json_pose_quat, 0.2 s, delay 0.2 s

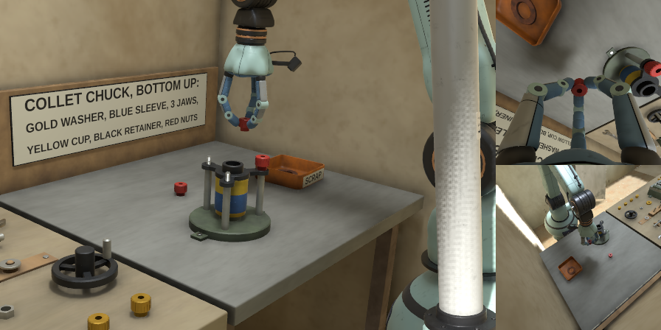R 422 -29 161, 1 0 -100, -25 97 0, 19, tips 0 -16 146, 16 9 146, -15 9 146. Base. Camera -314 936 434, 57 -77 -29, -79 -61 6
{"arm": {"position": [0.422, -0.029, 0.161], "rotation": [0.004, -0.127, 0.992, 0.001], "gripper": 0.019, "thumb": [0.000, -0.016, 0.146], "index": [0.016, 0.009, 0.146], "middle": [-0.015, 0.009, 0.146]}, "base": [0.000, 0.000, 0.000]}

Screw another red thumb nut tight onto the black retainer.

{"arm": {"position": [0.376, 0.048, 0.172], "rotation": [0.001, -0.454, 0.891, 0.002], "gripper": 0.004, "thumb": [0.000, -0.005, 0.141], "index": [0.004, 0.002, 0.140], "middle": [-0.002, 0.001, 0.139]}}
